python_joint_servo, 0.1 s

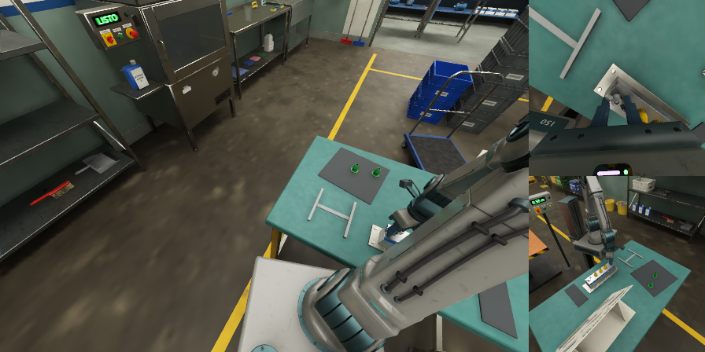R joints 44 14 4 135 -2 31 -60, 320 -219 91, 0 0 -100, 39 -92 0, 26. Torso joints 562. Base. Camera -2 163 688, 62 11 -78, 17 -98 0
arm.servo_j([0.770, 0.236, 0.078, 2.358, -0.043, 0.549, -1.054])
arm.gripper.move(0.026)
torso.move(0.562)
base.move(0.000, 0.000, 0.000)

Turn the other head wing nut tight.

arm.servo_j([0.769, 0.235, 0.077, 2.357, -0.042, 0.551, -1.046])
arm.gripper.move(0.044)
